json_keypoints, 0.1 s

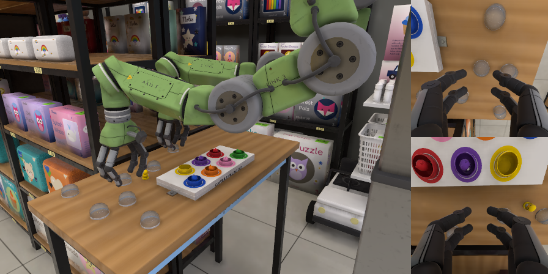R 527 29 76, 4 -1 -100, -1 100 -1, 27, tips 18 -22 147, 18 21 147, -18 22 147, -18 -22 147. L 464 275 78, 3 -1 -100, 0 100 -1, 47, tips 18 31 147, 18 -31 146, -18 -31 146, -18 31 147. Base. Camera -101 649 403, 59 -74 -33, -79 -62 -2
{"right": {"points": [522.7, 30.7, 196.2, 527.2, 5.9, 76.5, 526.8, 52.9, 76.0], "thumb": [18.5, -21.7, 146.9], "index": [18.4, 21.3, 146.6], "middle": [-18.4, 21.7, 146.6], "ring": [-18.4, -21.5, 146.9]}, "left": {"points": [461.1, 275.7, 198.1, 464.4, 308.0, 77.8, 464.4, 241.4, 78.4], "thumb": [18.3, 31.3, 146.6], "index": [18.4, -31.3, 146.4], "middle": [-18.4, -30.9, 146.3], "ring": [-18.4, 31.1, 146.5]}, "base": [0.0, 0.0, 0.000]}

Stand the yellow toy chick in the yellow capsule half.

{"right": {"points": [527.1, 84.8, 196.3, 532.8, 60.8, 76.5, 532.5, 108.2, 76.3], "thumb": [18.5, -21.8, 147.0], "index": [18.4, 21.6, 146.9], "middle": [-18.4, 21.1, 147.0], "ring": [-18.4, -21.8, 146.9]}, "left": {"points": [465.5, 323.2, 194.8, 467.3, 356.4, 74.8, 467.4, 289.7, 74.9], "thumb": [18.3, 31.2, 146.6], "index": [18.4, -31.4, 146.3], "middle": [-18.4, -31.2, 146.4]}, "base": [0.1, 0.0, 0.000]}
